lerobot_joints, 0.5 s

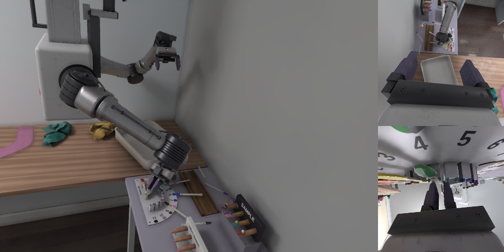R joints 66 38 -114 98 89 -96 32, 317 -269 846, -61 -41 -68, 56 -83 -1, 14. L joints 63 30 -30 114 -78 89 -19, 453 83 1306, -4 -80 -60, -100 8 -4, 94. Torso joints 435. Base. Camera 49 -1103 1614, 39 81 -45, 92 -36 14
{"right_j1.pos": 65.9, "right_j2.pos": 38.2, "right_j3.pos": -113.9, "right_j4.pos": 98.5, "right_j5.pos": 88.9, "right_j6.pos": -96.0, "right_j7.pos": 31.7, "right_grip.pos": 15, "left_j1.pos": 62.9, "left_j2.pos": 30.0, "left_j3.pos": -30.1, "left_j4.pos": 113.9, "left_j5.pos": -78.3, "left_j6.pos": 89.3, "left_j7.pos": -19.0, "left_grip.pos": 100, "t1.pos": 435.0, "forward.pos": 0.0, "left.pos": 0.0, "turn_left.pos": 0.0}

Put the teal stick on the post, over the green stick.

{"right_j1.pos": 68.0, "right_j2.pos": 39.7, "right_j3.pos": -112.5, "right_j4.pos": 101.1, "right_j5.pos": 89.5, "right_j6.pos": -96.8, "right_j7.pos": 30.6, "right_grip.pos": 15, "left_j1.pos": 62.9, "left_j2.pos": 30.0, "left_j3.pos": -30.1, "left_j4.pos": 113.9, "left_j5.pos": -78.3, "left_j6.pos": 89.3, "left_j7.pos": -19.0, "left_grip.pos": 100, "t1.pos": 435.1, "forward.pos": 0.0, "left.pos": 0.0, "turn_left.pos": 0.0}
